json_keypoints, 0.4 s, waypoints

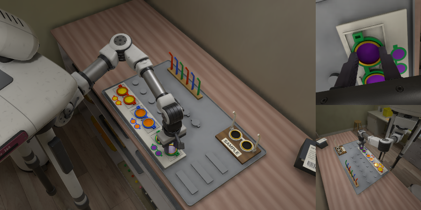R 474 -358 43, 0 0 -100, -94 33 0, 36. Base. Camera -111 -735 1134, 52 39 -76, 59 -81 -1
{"arm": {"points": [474.1, -357.9, 162.6, 500.5, -367.3, 42.6, 447.9, -348.6, 42.6]}, "base": [0.0, 0.0, 0.000]}

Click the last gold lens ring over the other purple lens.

{"arm": {"points": [474.4, -358.3, 144.3, 500.4, -367.4, 24.2, 447.8, -348.9, 24.4]}, "base": [-0.1, 0.0, 0.000]}
